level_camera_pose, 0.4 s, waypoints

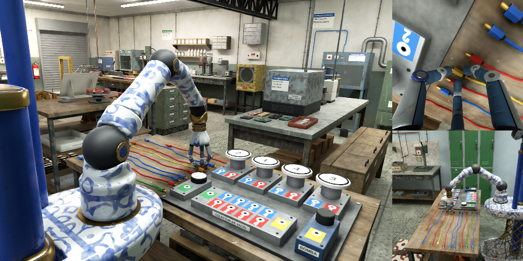R 34 463 1143, 8 99 -7, -77 10 63, 26, tips 0 -21 146, 18 10 146, -18 10 146. Base. Camera 1363, 1 26 96, 100 -3 0
R508616536508599493423510563026t500500500i500500500m500500500 B500500500

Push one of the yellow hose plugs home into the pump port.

R509617537509599493423511563028t500499500i502501501m498501501 B500501500
